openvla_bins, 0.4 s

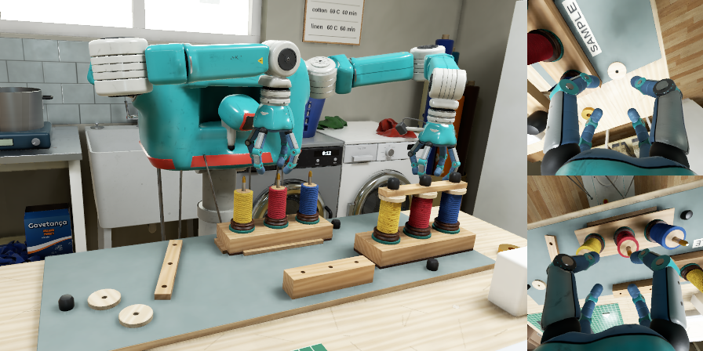R 15 -22 883, -5 96 29, 84 20 -51, 60, tips 0 -37 123, 36 0 123, 0 36 123, -36 0 123. L 403 -4 1026, -6 95 29, -69 -25 68, 60, tips 0 37 123, 37 0 123, 0 -36 123, -37 0 123. Base. Camera 422, 5 -96 -28

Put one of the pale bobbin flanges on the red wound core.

87 135 70 127 149 135 121 128 128 128 128 128 128 128 128 128 128 128 128 128 128 128 128 128 128 121 128 128 128 128 128 128 128 128 128 128 128 128 128 128 128
